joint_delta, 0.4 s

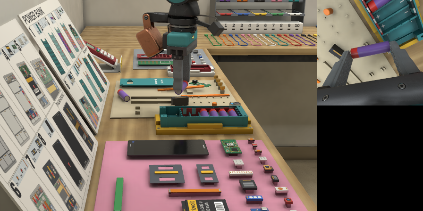R joints 20 14 87 0 78 -14, 757 -254 915, 0 -1 -100, 9 100 -1, 64. Camera 605 818 1208, 18 -93 -31, -98 -19 1

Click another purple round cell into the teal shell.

R470450593502459342490
